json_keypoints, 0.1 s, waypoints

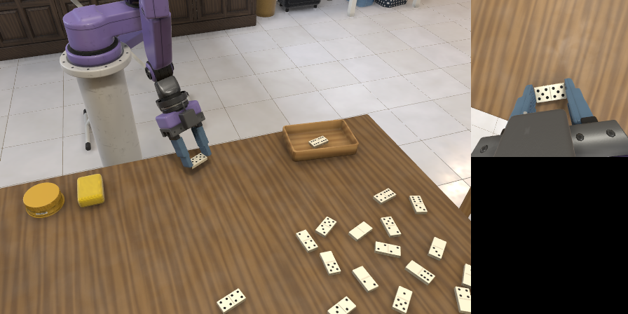R 293 -40 46, 45 -14 -88, -30 -95 0, 47. Camera 713 -635 675, -35 66 -66, 89 46 -1
{"arm": {"points": [238.9, -23.2, 151.6, 303.1, -8.3, 45.8, 282.9, -72.1, 45.8]}}

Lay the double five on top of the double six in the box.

{"arm": {"points": [282.6, 22.6, 171.4, 345.5, 32.4, 65.8, 328.2, -22.0, 65.8]}}
